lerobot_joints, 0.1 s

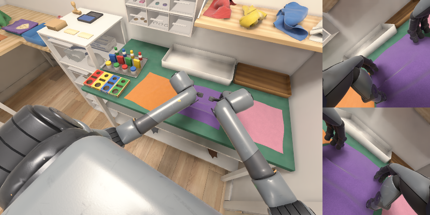R joints 29 16 -45 90 5 -70 47, 609 -15 28, 2 1 -100, 99 13 2, 63, tips 16 7 124, 27 87 125, 6 86 125, -16 87 121. L joints 11 15 -24 101 -4 -74 38, 588 169 28, 2 0 -100, -99 -13 -2, 64, tips 17 -6 124, 27 -87 125, 6 -87 124, -16 -87 121. Torso joints 588. Base. Camera 111 37 611, 48 29 -83, 52 -85 0
{"right_j1.pos": 29.1, "right_j2.pos": 16.1, "right_j3.pos": -44.9, "right_j4.pos": 89.6, "right_j5.pos": 5.0, "right_j6.pos": -69.8, "right_j7.pos": 47.2, "right_grip.pos": 66, "right_thumb_x.pos": 16.4, "right_thumb_y.pos": 6.9, "right_thumb_z.pos": 124.0, "right_index_x.pos": 27.2, "right_index_y.pos": 86.9, "right_index_z.pos": 125.2, "right_middle_x.pos": 5.6, "right_middle_y.pos": 86.3, "right_middle_z.pos": 125.0, "right_ring_x.pos": -16.2, "right_ring_y.pos": 86.8, "right_ring_z.pos": 121.1, "left_j1.pos": 11.5, "left_j2.pos": 14.9, "left_j3.pos": -24.1, "left_j4.pos": 100.9, "left_j5.pos": -4.4, "left_j6.pos": -73.6, "left_j7.pos": 38.2, "left_grip.pos": 67, "left_thumb_x.pos": 16.5, "left_thumb_y.pos": -6.3, "left_thumb_z.pos": 123.9, "left_index_x.pos": 27.2, "left_index_y.pos": -87.0, "left_index_z.pos": 124.6, "left_middle_x.pos": 5.6, "left_middle_y.pos": -86.8, "left_middle_z.pos": 124.5, "left_ring_x.pos": -16.2, "left_ring_y.pos": -86.8, "left_ring_z.pos": 121.1, "t1.pos": 588.3, "forward.pos": 0.0, "left.pos": 0.0, "turn_left.pos": 0.0}

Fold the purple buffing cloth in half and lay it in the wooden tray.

{"right_j1.pos": 29.1, "right_j2.pos": 16.0, "right_j3.pos": -45.0, "right_j4.pos": 89.2, "right_j5.pos": 4.9, "right_j6.pos": -69.5, "right_j7.pos": 47.3, "right_grip.pos": 66, "right_thumb_x.pos": 16.6, "right_thumb_y.pos": 7.0, "right_thumb_z.pos": 124.0, "right_index_x.pos": 27.2, "right_index_y.pos": 87.2, "right_index_z.pos": 125.2, "right_middle_x.pos": 5.6, "right_middle_y.pos": 86.5, "right_middle_z.pos": 125.1, "right_ring_x.pos": -16.1, "right_ring_y.pos": 87.0, "right_ring_z.pos": 121.1, "left_j1.pos": 11.4, "left_j2.pos": 14.8, "left_j3.pos": -24.2, "left_j4.pos": 100.6, "left_j5.pos": -4.4, "left_j6.pos": -73.2, "left_j7.pos": 38.3, "left_grip.pos": 67, "left_thumb_x.pos": 16.7, "left_thumb_y.pos": -6.4, "left_thumb_z.pos": 124.0, "left_index_x.pos": 27.6, "left_index_y.pos": -87.2, "left_index_z.pos": 124.6, "left_middle_x.pos": 5.6, "left_middle_y.pos": -87.4, "left_middle_z.pos": 124.4, "left_ring_x.pos": -16.0, "left_ring_y.pos": -87.1, "left_ring_z.pos": 121.1, "t1.pos": 588.3, "forward.pos": 0.0, "left.pos": 0.0, "turn_left.pos": 0.0}
